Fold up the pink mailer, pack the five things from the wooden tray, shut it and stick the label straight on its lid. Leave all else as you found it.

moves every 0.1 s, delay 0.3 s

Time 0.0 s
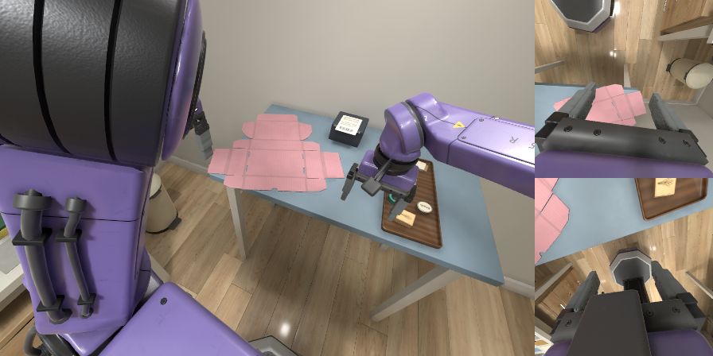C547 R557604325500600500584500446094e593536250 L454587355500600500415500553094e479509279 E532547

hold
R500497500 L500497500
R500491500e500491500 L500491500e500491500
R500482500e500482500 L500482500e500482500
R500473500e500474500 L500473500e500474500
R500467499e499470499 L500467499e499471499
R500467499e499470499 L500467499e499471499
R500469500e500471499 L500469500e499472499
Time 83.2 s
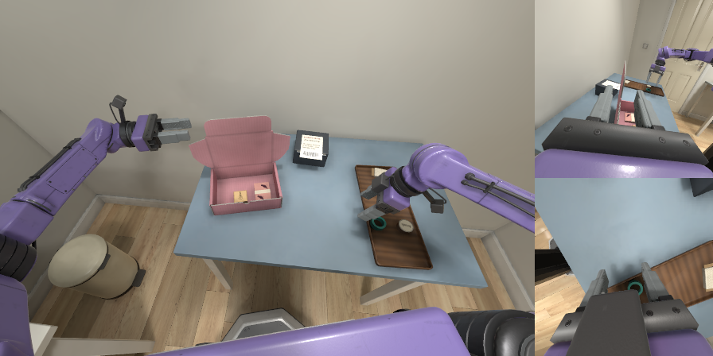C553 R572636326470595510529499596061e633575248 L447599367599501514514501401039e386593276 E492553

R510512498500497499500
hold
hold
hold
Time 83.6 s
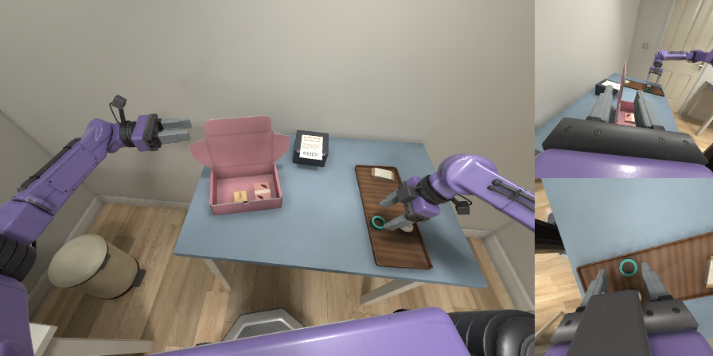C553 R584642323469595504514500599061e633576243 L447599367599501514514500401039e386592276 E492553

hold
R500510502500500500503
R500520504
R500530505
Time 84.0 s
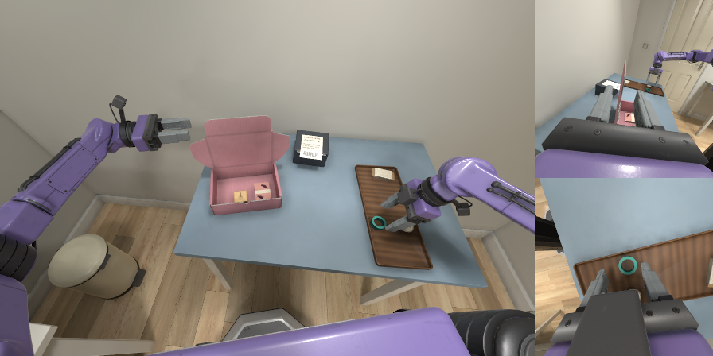C553 R585643323469595505513500599061e633576243 L447599367599501514514501401039e386592276 E492553

R501534505
R500530504
R500522502
R500513501
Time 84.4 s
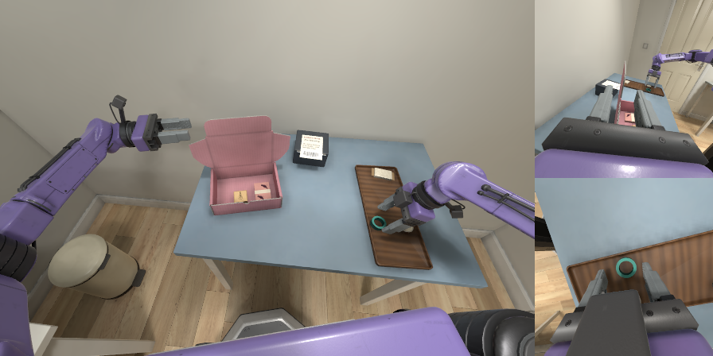C553 R585651324469595504513500599064e633576247 L447599367599501514514500401039e386592276 E492553

hold
hold
R500500500
hold
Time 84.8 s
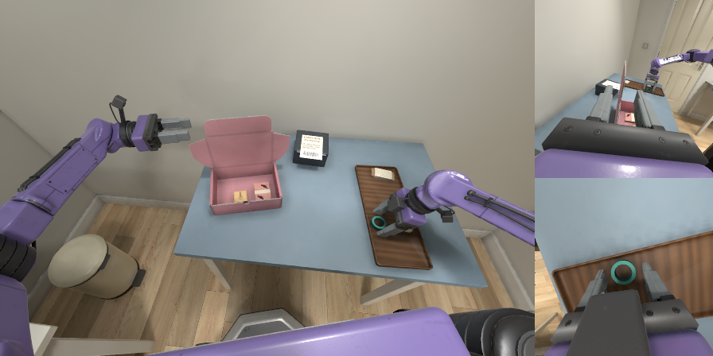C553 R585656324469595504513500599064e633576249 L447599367599501514514500401039e386592276 E492553

R500499500500500500472
hold
hold
hold
hold
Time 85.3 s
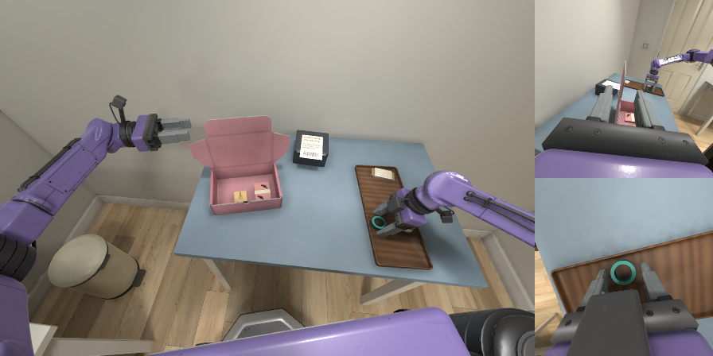C553 R585656324469595504513500599041e633576249 L447599367599501514514500401039e386592276 E492553

R500500500500500500494
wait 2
R499485499
R498469500500501500500
R492451505500503499500
R484443511499507499500
R469450522498513498500
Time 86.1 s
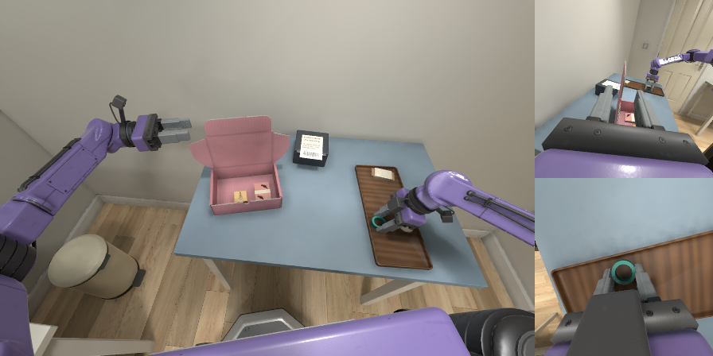C553 R585654324469595505513500599040e633576247 L447599367599501514514500401039e386592276 E492553

R456465532498519497500
R445481540497524497500
R440491543498526496500
R438497544498527496500e477494574
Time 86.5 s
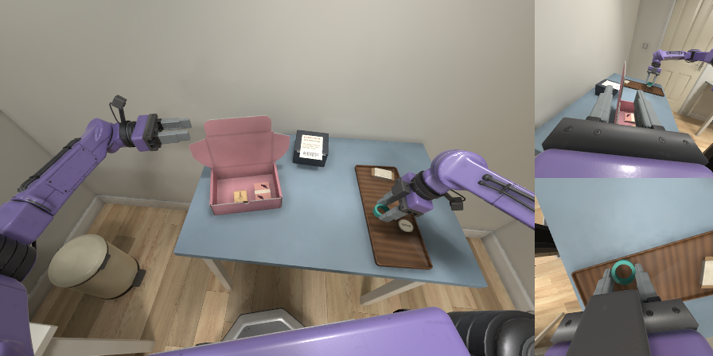C553 R579638329471596506523500597040e632575254 L447599367599501514514501401039e386593276 E492553

R438499544498527496500e469495574
R437500544498527497500e462496572
R437500543498527497500e454494569
R435501540499527497500e447494565
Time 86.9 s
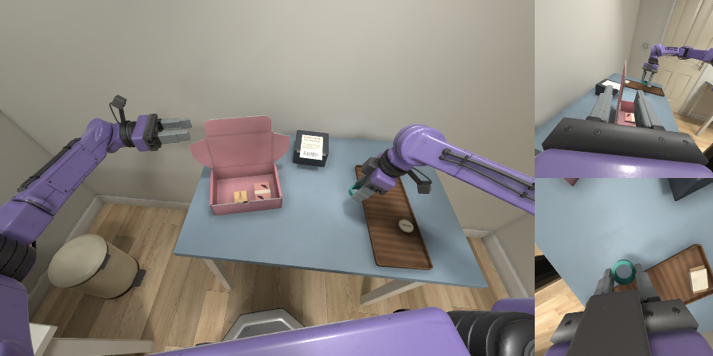C553 R561634342479597510549502587040e626573277 L447599367599501514514500401039e386593276 E492553

R433501536500527497500e444494558
R430500528501525498500
R427500521502524499500
R425500511503521500500e440491536
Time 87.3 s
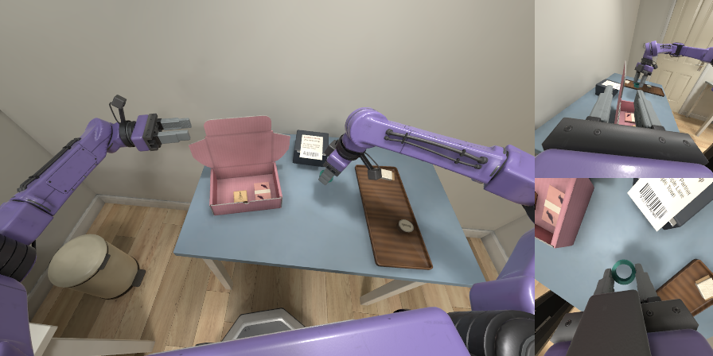C553 R540635356486598513573501569040e610571298 L447599367599501514514500401039e386592276 E492553

R424500503504519501500e440493530
R424500497505518502500e441494524
R424500493506517502500e438494520
R424500492506516503500e435495516
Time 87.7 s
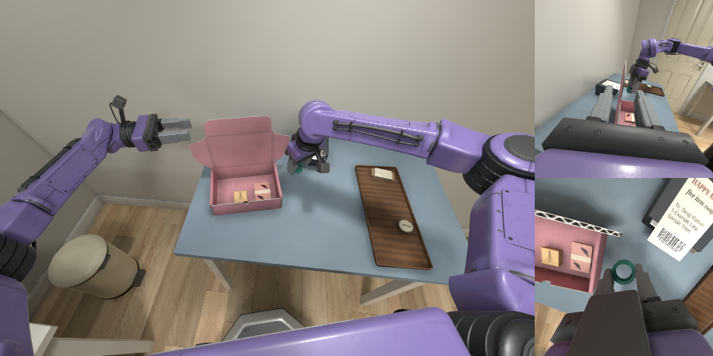C553 R517635362492598517588499548040e590568312 L447599367599501514514500401039e386593276 E492553

R424501491506516503500e433495511
R425503491506515503500e432498506
R429508491505514502500e432503501
R444523493504511502500e442513499
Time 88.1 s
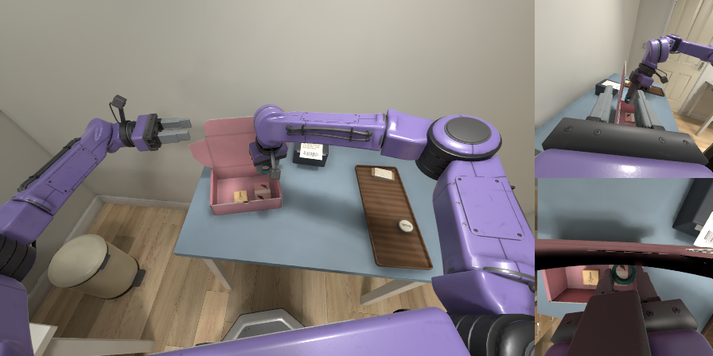C553 R492635361494597524595499530040e570566318 L447599367599501514514501401039e386592276 E492553

R462539495503508502500e456521498
R480549498e474525498
R492551499e484526498
R499542501e491523499
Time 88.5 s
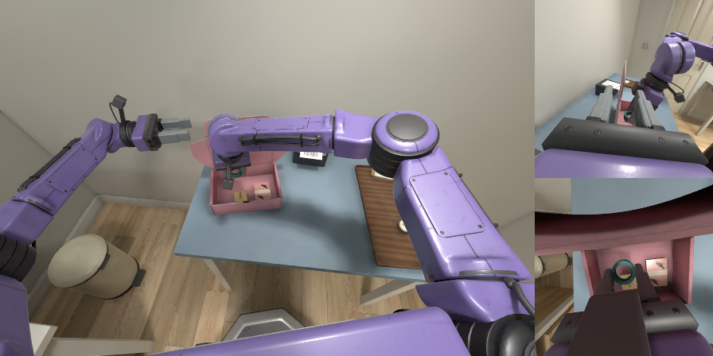C553 R471639358496595529599499516040e550569318 L447600367599501514514501401039e387592276 E492553

R500530501e495518499
R501517500
R501508500500500500510
R501503500500500500507
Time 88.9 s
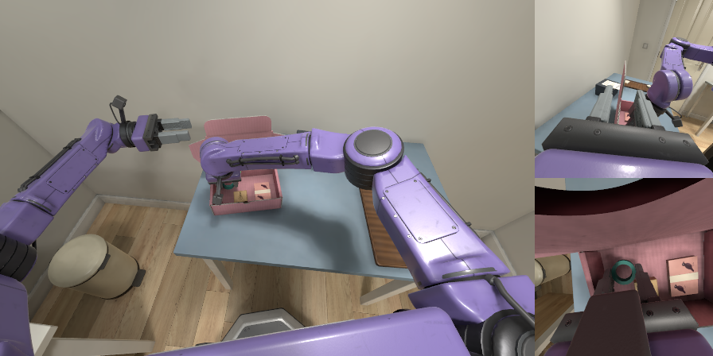C553 R467653358496595531599500513040e546576317 L447599367599501514514500401039e386592276 E492553

hold
hold
hold
hold
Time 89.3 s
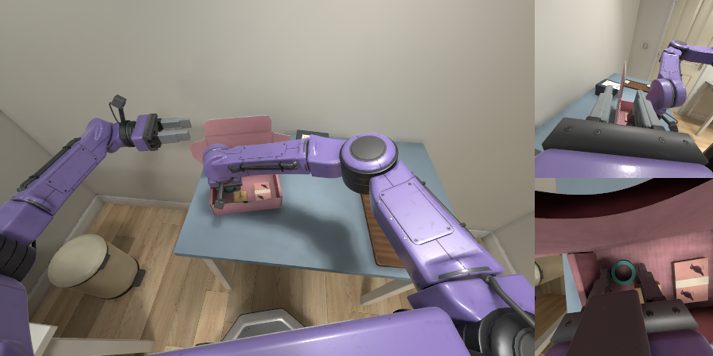C553 R468656358496595531599500513047e546578317 L447599367599501514514501401039e386592276 E492553

R500484499
R501467499
R504448499e513472502
R511440497500498500500e521467502
R529450492500494500500e539472503
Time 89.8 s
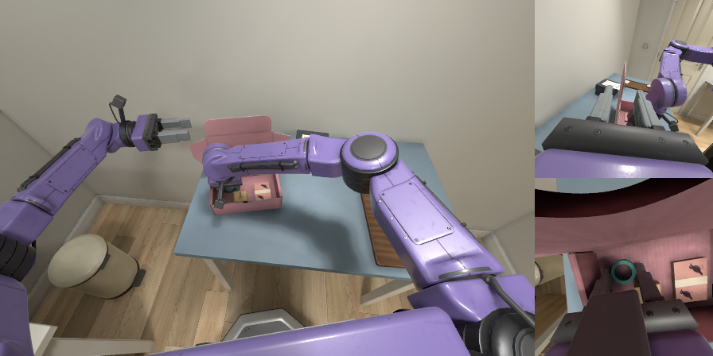C553 R468653358496595531599500513047e547575317 L447599367599501514514500401039e386592276 E492553

R549466487500489499500e560478501
R565484482500486499500e575487497
R573493480500484499503e581496491
R575498479500484500500
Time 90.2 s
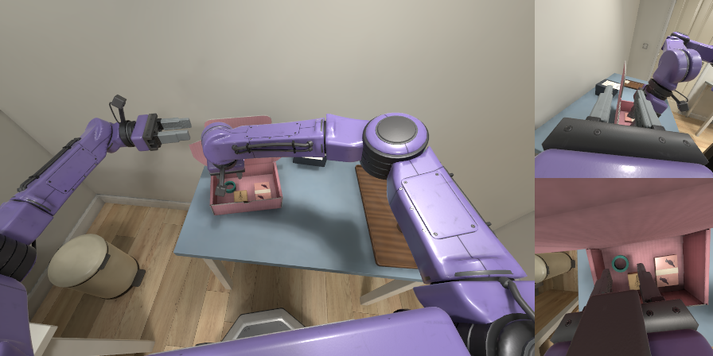C553 R475637356494595531598500518047e558566318 L447599367599501514514501401039e387592276 E492553

R575500478499484500500
R575501478499484500500e579507468
R575501477499483499500e577510460
R575501477499483499500
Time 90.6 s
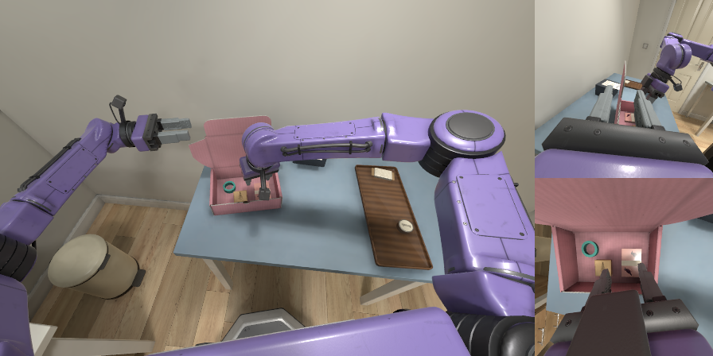C553 R498635350489595530594500535050e584565314 L447599367599501514514500401039e386592276 E492553

R575501477500483499504
R575501478500484499500
R575502478500484499500
R575501478499484499500
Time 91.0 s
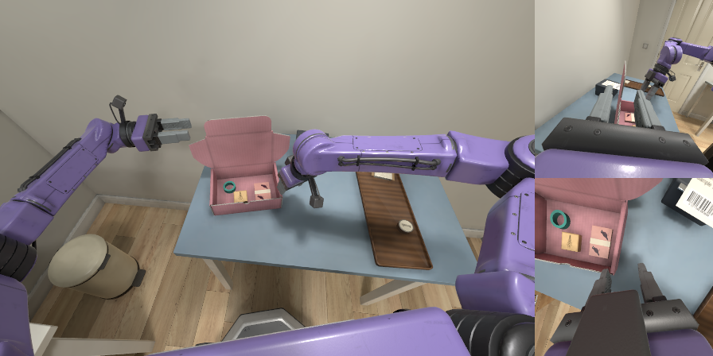C553 R522635343483595527585500552054e609568299 L447599367599501514514500401039e386592276 E492553

R575501477499483500500
R575501477499483500500
R575501477499483500504
R575501478500484499500
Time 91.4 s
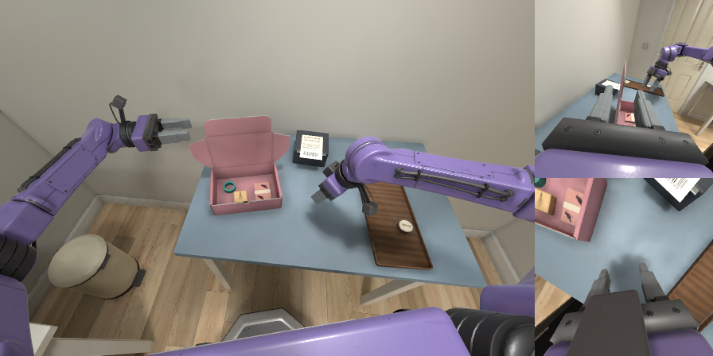C553 R546635336479595524575500567054e626572276 L447599367599501514514500401039e386593276 E492553

R576502477500484499500e507512428
R576502477500484499500e501511434
R576503477499483499503
R576506478499483499500
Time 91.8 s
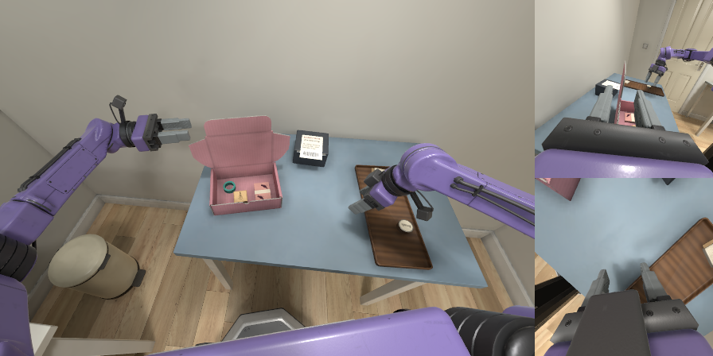C553 R570635329475595520561500579058e633577250 L447599367599501514514501401039e386593276 E492553

R572512479499484500500
R558520483500488500500
R540525487500492500500
R522520492500495499500
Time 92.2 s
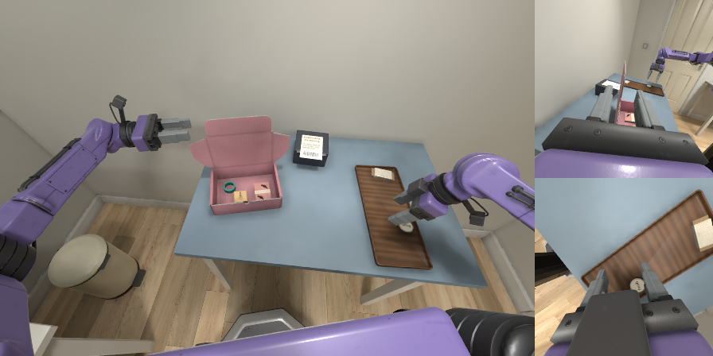C553 R594636322472595515546500589061e632580234 L447599367599501514514501401039e386593276 E492553

hold
hold
hold
hold
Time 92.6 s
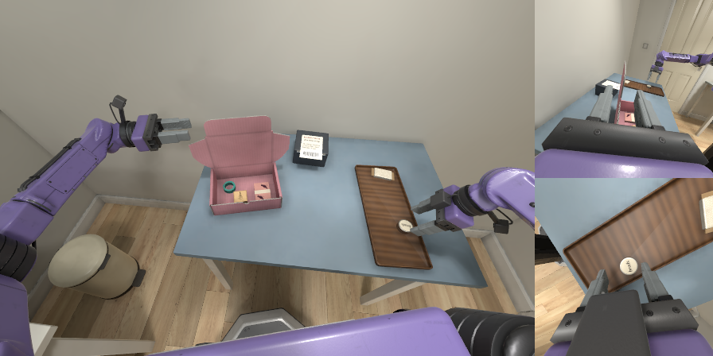C553 R604642319471595513539499592061e630581229 L447599367599501514514500401039e386592276 E492553

R500510502
R500520505500500500497
R499530506
R499534507
R499530504
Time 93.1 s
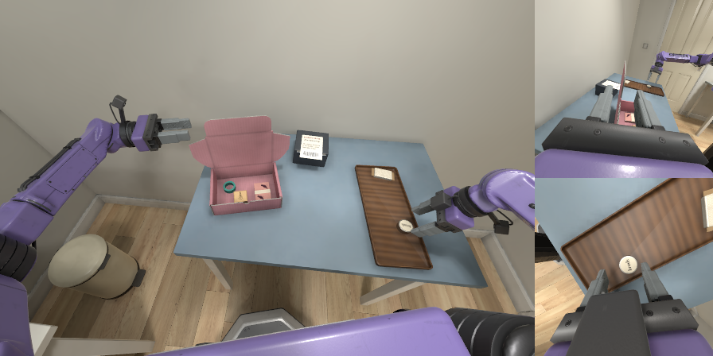C553 R604644319472595512539499592061e631581230 L447599367599501514514501401039e386593276 E492553

R500522502
R500512500
hold
R500502500
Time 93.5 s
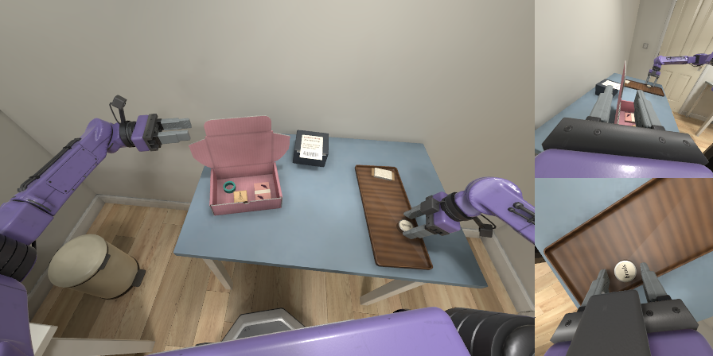C553 R604654321471595512538500592058e631581234 L447599367599501514514500401039e386592276 E492553

hold
hold
R500500500500500500480
hold
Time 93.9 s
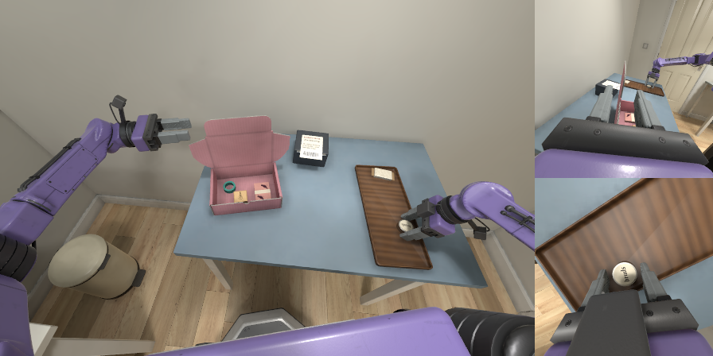C553 R604656321472595512539499592058e632581234 L447599367599501514514501401039e386592276 E492553

hold
hold
hold
R500500500500500500496
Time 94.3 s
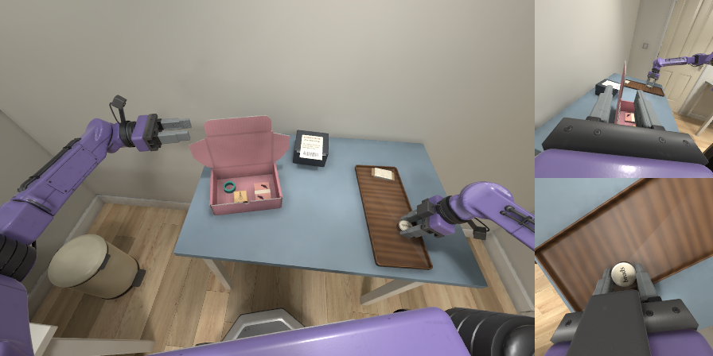C553 R604657321472595512539499592041e631581234 L447599367599501514514500401039e386592276 E492553

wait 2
R500485500
R499468501
R491451503500502500500
R481443506500505500500
R464450513500509500500
R448464519499513500500
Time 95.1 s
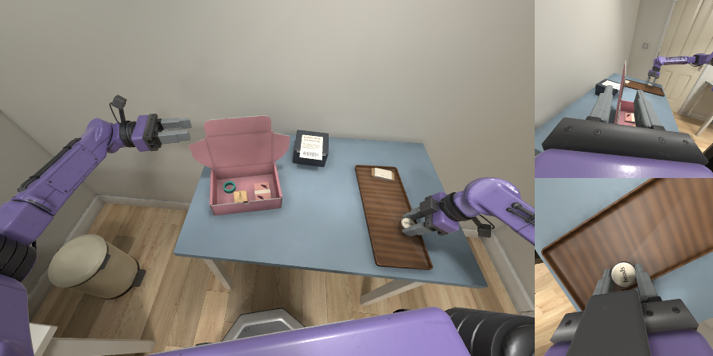C553 R603649321472595513539499592041e631581233 L447599367599501514514500401039e386592276 E492553

R436480523499515501500
R431491525500517501500
R429497526501517501500
R428499526501518501500
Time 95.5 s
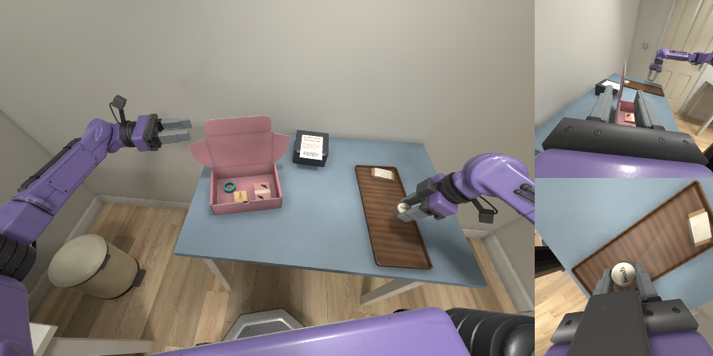C553 R589635327474595515550500587041e632579240 L447599367599501514514501401039e386593276 E492553

R427500526501518501500
R427500526500518501500
R428500526500517501500
R428500527501517500500
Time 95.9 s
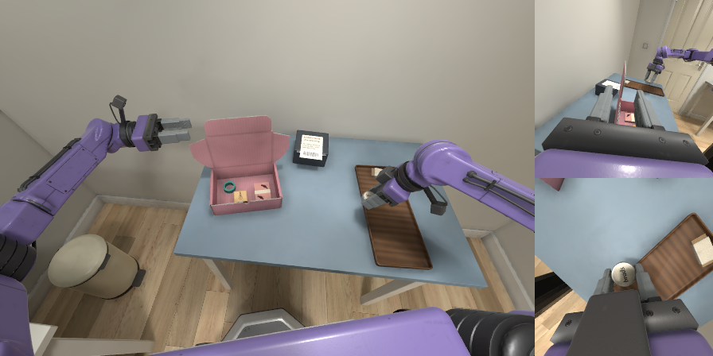C553 R566635335477595521566500575041e632575259 L447599367599501514514501401039e386593276 E492553

R428500527501518500500
R428500526501518500500
R428500526501518501500e444487565
R428500526501518501500e439491559
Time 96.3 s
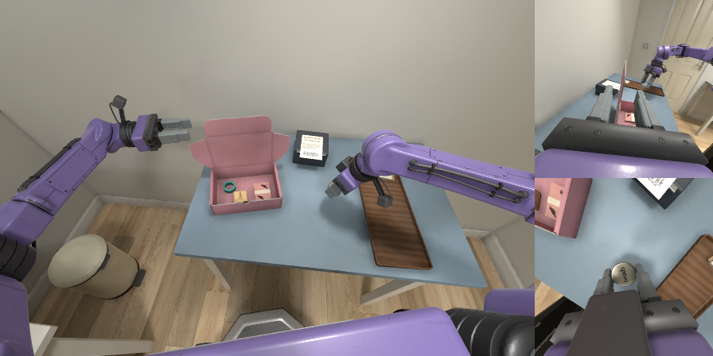C553 R543635344482595524579500561041e622570284 L447599367599501514514500401039e386592276 E492553

R428499526501518501500e433492553
R427500526500518501500e427492547
R428500526501518501500e425492539
R428500526501518501500e422497532
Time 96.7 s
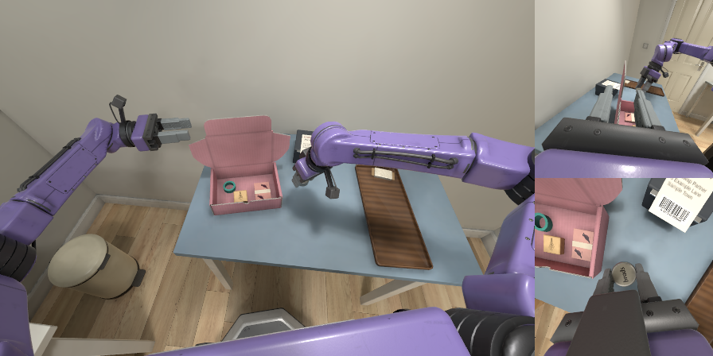C553 R520635352487595528590500544041e603566304 L447599367599501514514500401039e386592276 E492553

R429502526501517500500e421499524
R433507525501516500500e422505517
R447522520501513500500e434515511
R463538514501509501500
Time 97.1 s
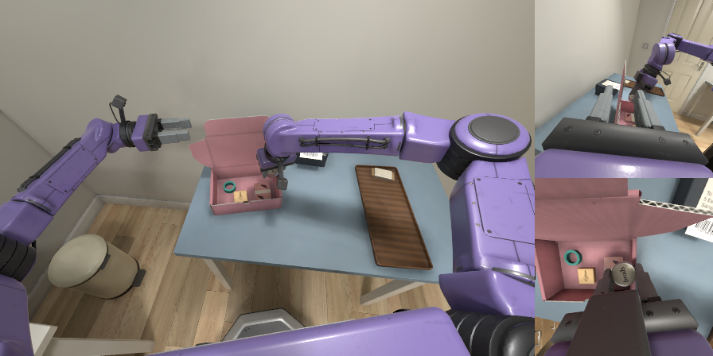C553 R497635360493595530597500525041e578564316 L447599367599501514514500401039e386592276 E492553

R481548508501505501500
R493550504
R499541502e491522500
R501530501e495517500
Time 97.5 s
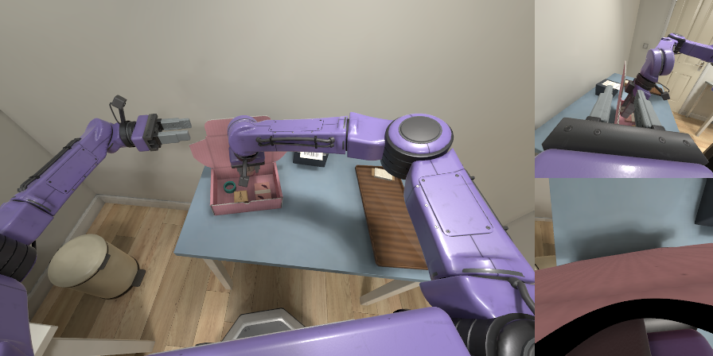C553 R483645365496595530599500513041e560570318 L447600367599501514514500401039e387593276 E492553

R501517501e497510500
R501508501500500500510e499506500
R501502500500500500507
hold
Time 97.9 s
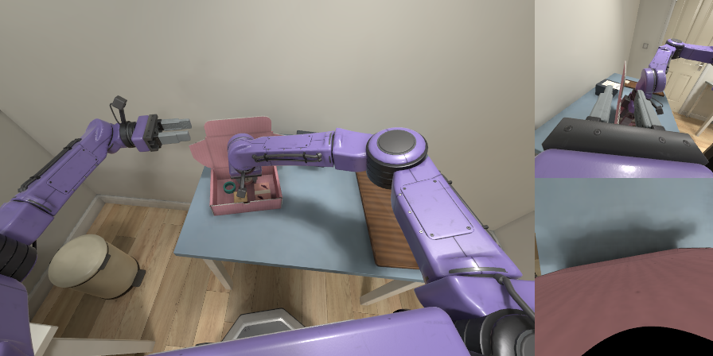C553 R482656366496595531599500513041e558576318 L447600367599501514514500401039e386593276 E492553

R501500500
hold
hold
R500486500
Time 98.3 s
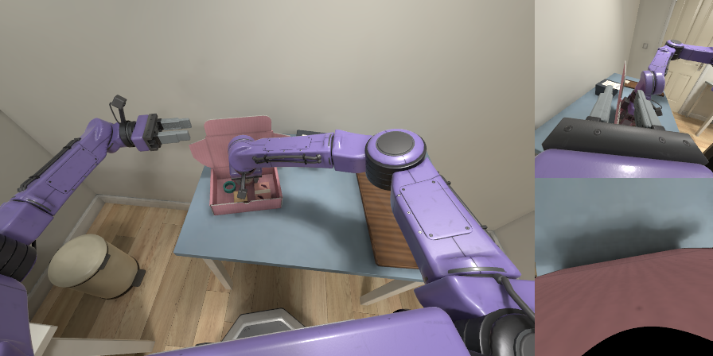C553 R482656366496595531599500513048e558576318 L447599367599501514514500401039e386592276 E492553

R500470500
R502451500e509474500
R508442500500501500500e515471499
R526449500500503500500e530473497
R545464501500505500500e542478495
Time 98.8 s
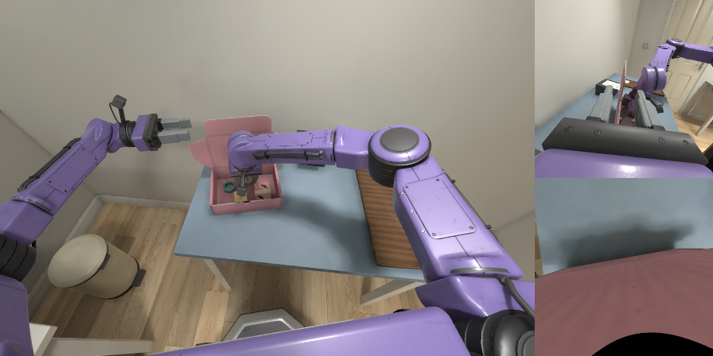C553 R483649366496595531599500512048e559572318 L447599367599501514514500401039e386592276 E492553

R561481501500506500500e552485492
R570492501500507500504e558492488
R574498501499507500500e559496484
R575500501499508499503e559500480
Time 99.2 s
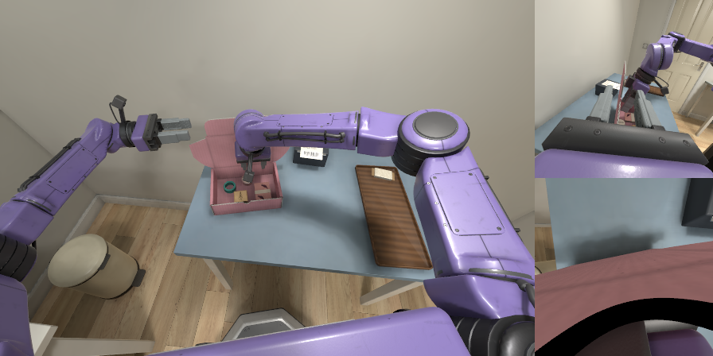C553 R494635366497595532600500508048e571564317 L447599367599501514514500401039e386592276 E492553

R574500501499508499500
R574501501500508499504
R575501501500508500500
R575501501500508500503e549505468
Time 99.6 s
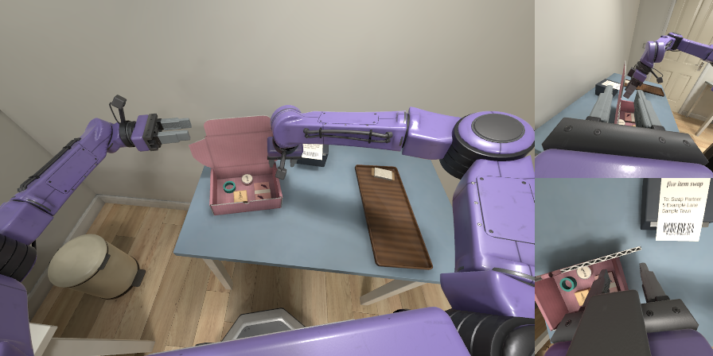C553 R517634367500595531600500500055e590563311 L447599367599501514514500401039e386592276 E492553

R574501501499508500500e546508466
R574500501499508499504e542510465
R574501501499508499500
R574500501500508499503
